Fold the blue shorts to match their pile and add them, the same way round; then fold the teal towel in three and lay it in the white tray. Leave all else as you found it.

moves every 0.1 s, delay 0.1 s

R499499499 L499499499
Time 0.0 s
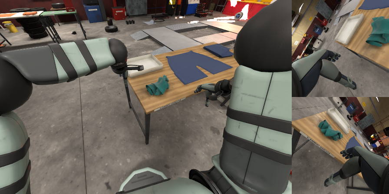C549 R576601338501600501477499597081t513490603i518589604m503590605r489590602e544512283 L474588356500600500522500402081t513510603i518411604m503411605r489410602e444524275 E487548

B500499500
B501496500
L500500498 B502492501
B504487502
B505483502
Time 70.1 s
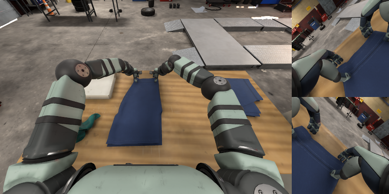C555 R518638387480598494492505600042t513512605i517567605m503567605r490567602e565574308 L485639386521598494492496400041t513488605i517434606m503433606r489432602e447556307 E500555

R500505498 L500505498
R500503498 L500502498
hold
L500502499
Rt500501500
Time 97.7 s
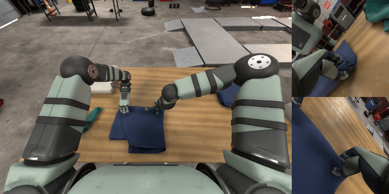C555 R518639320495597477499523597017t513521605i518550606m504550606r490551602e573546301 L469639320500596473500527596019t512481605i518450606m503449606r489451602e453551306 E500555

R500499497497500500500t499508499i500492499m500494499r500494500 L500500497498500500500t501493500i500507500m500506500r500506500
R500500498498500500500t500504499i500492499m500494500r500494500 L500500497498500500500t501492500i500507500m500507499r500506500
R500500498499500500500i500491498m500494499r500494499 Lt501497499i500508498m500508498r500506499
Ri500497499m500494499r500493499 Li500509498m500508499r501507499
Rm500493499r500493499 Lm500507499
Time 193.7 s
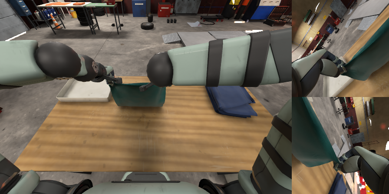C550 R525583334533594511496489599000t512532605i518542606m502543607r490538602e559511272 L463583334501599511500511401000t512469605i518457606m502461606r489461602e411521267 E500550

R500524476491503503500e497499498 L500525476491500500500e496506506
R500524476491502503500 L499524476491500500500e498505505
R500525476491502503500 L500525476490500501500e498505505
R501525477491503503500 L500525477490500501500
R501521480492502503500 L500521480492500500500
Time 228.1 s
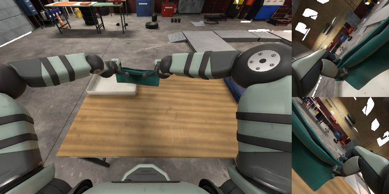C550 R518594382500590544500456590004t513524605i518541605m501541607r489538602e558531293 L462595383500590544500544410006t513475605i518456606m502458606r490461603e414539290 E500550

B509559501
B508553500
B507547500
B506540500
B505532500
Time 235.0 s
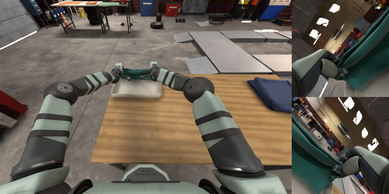C550 R513613410500579561500439579004t514525605i519541605m501541607r489538602e546559305 L457618412500579561499561421006t513474605i518455606m502457606r490460603e429564304 E500550

R501508482497500500500 L500507485498500500500
R501508483497501500500 L501507486497500500500
R500509484497501500500 L500507487497500500500
R501509484496500500500 L500508486497500500500
R501511484496500500500e507502501 L500509486496500500500
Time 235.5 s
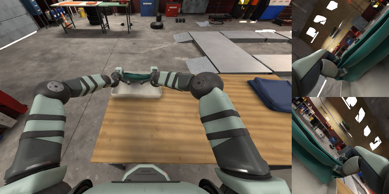C550 R513618400500583556500444583004t514525605i519541605m501541607r489538602e549555305 L457623404500583556499556417006t513475605i518455606m502457606r490460603e425562302 E500550

R501512485496500500500 L500509487495500500500
R501515486495500500500 L501510487495500500500
R501515487495500500500 L501510487495499500500
R501515488495500500500 L500511488495499500500m502510495
R501516489494500500500 L501511489495500500500
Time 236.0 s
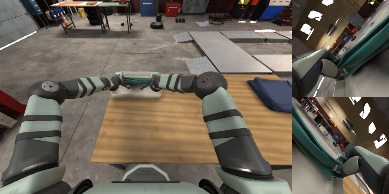C550 R513626394500587549500451587004t514524605i519541605m501541607r489538602e552556305 L457629398500587549500549413006t513475605i518456606m502457606r490460603e423561302 E500550

R501516491494500500500 L500512490494500500500
R500515493495500500500 L500512490494500500500
R500514495495500500500 L500510491495500500500
R501511495496500500500t502530488 L501508493496500500500
R501508496497500500500 L501506495497500500500
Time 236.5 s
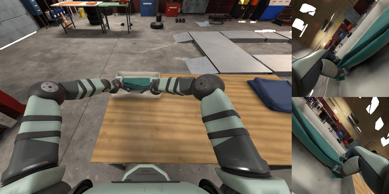C550 R513635391500592540500460592004t514524605i519541605m502540606r489537602e551559306 L457636393500592540500540408006t513475605i518456606m502458606r490461603e422562302 E500550

R501506497 L501503497498500500500
R501502499499500500500 L500501498
R501500499 L500500499499500501500
hold
L501499499500500500500
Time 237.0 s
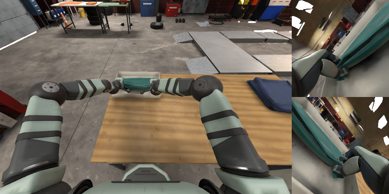C550 R513637390500593538500462593004t513524605i519541605m502540606r489537602e551560306 L457637392500593537500537407006t513476605i518456606m502458606r490461603e423563302 E500550

R501500499499500500500t502529489i497484492 Li497518491m502509495r500504498
R501500498497500500500t501519494i499495497m502500498r499507501 L500498498497500500500t502480493i499508497m501499498r499495500
R501499496495500500500t499497500i500516502m501518501r499524502 L500498497494500500500t500502499i500485501m500482500r498476502
R501498496494500500500t499482500i500529501m500527500r499530501 L501498496494500500500t499518499i500476500m499472500r500468500
R501498496494500501500t499478500i500529500m501528499r499527499 L501498496494500500500t499521499i499475499m500477499r500472498
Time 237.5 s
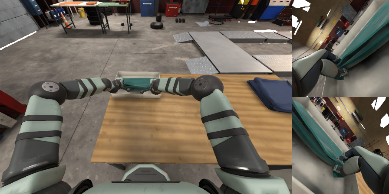C550 R513637389500595531500469595022t513521605i519555607m502556607r488557604e551559306 L457637391500595531500531405024t513479605i519444607m503442606r488440605e423561302 E500550

R500497497494500501500t500483499i498524497m501517498r501515498 L501497496494500500500t500518499i498480498m500485499r502486498e502501501
R500497497494500500500t500493499i499509498m501509498r502508499 L501497496494500500500t500507500i499490499m500493499r501495499
R500498496495500500500i499502499m500503499 L500499496495500500500i500497500
R500498496496500500500m500501500 L500498496496500500500
R501498496496500500500 L500498496496500500500
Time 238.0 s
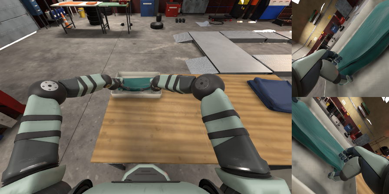C550 R513636387500598522500478598057t513505604i517575605m503574605r490574602e551558305 L457637389500598522500522402057t513496605i518426606m504426605r489426602e424561302 E500550

R501498496496500500500i500499500 L501498497496500500500
R501499496497500500500 L501499496496500500500
R500499496497500500500 L501499496497500500500
R500499496497500500500 L500499496497500500500
R501499496497500500500 L500499496497500500500
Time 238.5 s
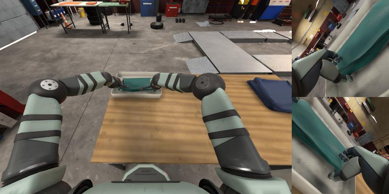C550 R513636385500599516500484599057t513504604i517574605m503574605r490574602e551557305 L457637388500599515500515401057t513495605i518426606m504426605r489426602e425560302 E500550

R501499496497500500500 L501499496497500500500
R501499496497500500500 L501499496
R500499496 L500499496499500501500
R500499496499500500500 L500498496499500501500
R501498496 L501497496499500500500
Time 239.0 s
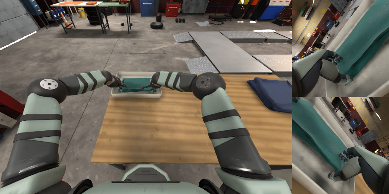C550 R513636384500599511500489599057t513504604i517574605m503574605r490574602e550556305 L457637386500599511500511401057t513495605i518426606m504426605r489426602e425559302 E500550

R501495497 L501495497
R501492497 L500491497
R501489497 L500488496
R502487497 L500487496
R502486496 L500486496
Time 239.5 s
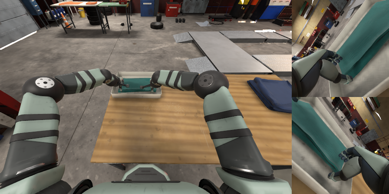C550 R514632383500599511500489599057t513504604i517574605m503574605r490574602e552553304 L457632385500599511500511401057t513495605i518426606m504426605r489426602e424556301 E500550

R502485496 L500485495
R503485494 L499485494
R504484493501500500500 L498483493501500500500
R505483492 L498482491
R507482491501500500500 L498482490501500500500
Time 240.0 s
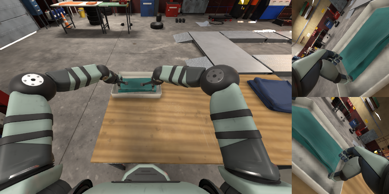C550 R515624380500599511500489599057t513504604i517574605m503574605r490574602e555546302 L456625382500599511500511401057t513495605i518426606m504426605r489426602e421550298 E500550

R508482490502500500500 L498482490502500500500
R509483490 L497483490
R509483490501500500500 L496483489501500500500
R510484489502500500500e514491494 L496484488502500500500
R510484488 L496484487
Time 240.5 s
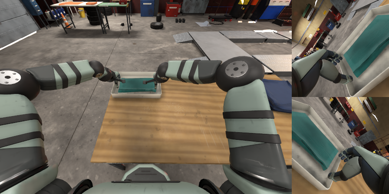C550 R519615376500599514500486599057t513504604i517574605m503574605r490574602e562539298 L454616377500599514500514401057t513495605i518426606m504426605r489426602e416544292 E500550

R512485487502500500500 L495485486502500500500e489496491
R513485486502500500500 L495485485e488496490
R515486485502500500500 L494485484502500500500
R516486484502500500500 L493485483502500500500
R517487483502500500500 L493486482503500500500
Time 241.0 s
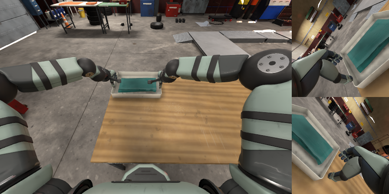C550 R527607368500598518500482598057t513504604i517574605m503574605r490574602e571532292 L451607369500598518500518402057t513495605i518426606m504426605r489426602e408540286 E500550

R517488483503500500500 L494487482
R511492489 L496492488501500500500
hold
hold
hold
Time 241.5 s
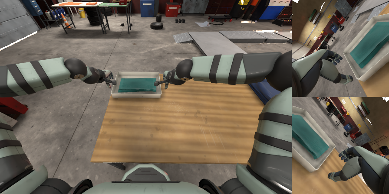C550 R531603364500598521500479598057t513504604i517574605m503574605r490574602e576529288 L449603365500598521500521402057t513495605i518426606m504426605r489426602e405539282 E500550

hold
L501498498
L501497498
hold
L501499499
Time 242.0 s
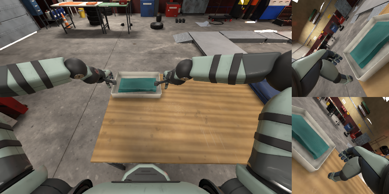C550 R531603364500598521500479598057t513504604i517574605m503574605r490574602e576529288 L449603364500598521500521402057t513495605i518426606m504426605r489426602e405538281 E500550

hold
hold
hold
hold
hold
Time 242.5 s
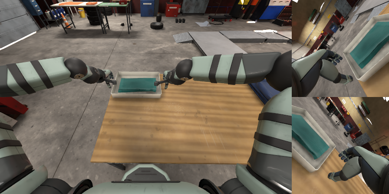C550 R531603364500598521500479598057t513504604i517574605m503574605r490574602e576529288 L449603364500598521500521402057t513495605i518426606m504426605r489426602e405538281 E500550

hold
hold
hold
hold
hold
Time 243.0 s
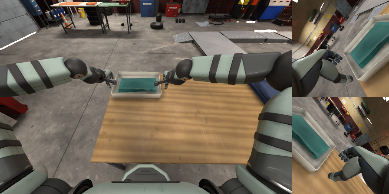C550 R531603364500598521500479598057t513504604i517574605m503574605r490574602e576529288 L449603364500598521500521402057t513495605i518426606m504426605r489426602e405538281 E500550

done
